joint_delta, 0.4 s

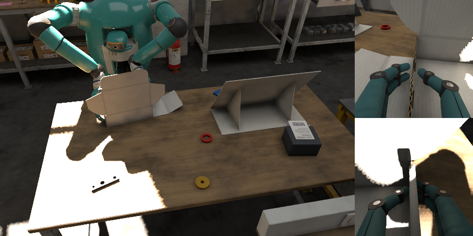R joints 112 42 -123 111 -152 57 29, 562 -99 33, 75 5 -66, 14 -99 9, 6, tips 0 -16 144, 12 7 147, -12 6 147. L joints 105 35 -118 125 -153 95 53, 476 112 41, 84 17 -52, 21 -98 1, 15, tips 0 17 146, 12 -16 146, -12 -16 147. Torso joints 470. Base. Camera 1594 70 902, -74 13 -66, 17 99 0

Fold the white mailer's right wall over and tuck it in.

R470481499490440547534494t500503499i500492497m500494498 L504494493494493507494501t500500499i500500500m500499500 T498 B500498502
